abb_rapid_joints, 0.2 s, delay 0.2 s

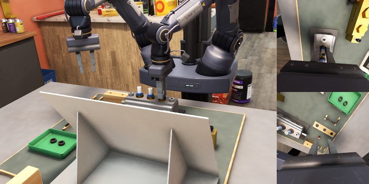R joints -11 41 -4 57 -17 84 -26, 588 -200 215, 0 0 -100, 58 -82 0, 32. L joints -17 42 7 85 -26 63 -52, 502 54 110, 0 0 -100, 100 1 0, 21. Torso joints 486. Base. Camera 1363 422 542, -80 -43 -41, -44 89 -8
T_ROB_R: MoveAbsJ [-10.6,41.1,-4.3,57.3,-17.2,84.3,-25.8], vmax, fine, tool0;
T_ROB_R: g_MoveTo 32.0;
T_ROB_L: MoveAbsJ [-17.2,42.3,7.3,85.5,-26.3,63.0,-52.2], vmax, fine, tool0;
T_ROB_L: g_MoveTo 20.9;
Set_torso [485.5];
Set_base [0.0,0.0,0.0];

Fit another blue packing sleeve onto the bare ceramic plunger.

T_ROB_L: MoveAbsJ [-17.4,42.7,7.1,85.3,-26.4,63.1,-52.1], vmax, fine, tool0;
T_ROB_L: g_MoveTo 62.0;
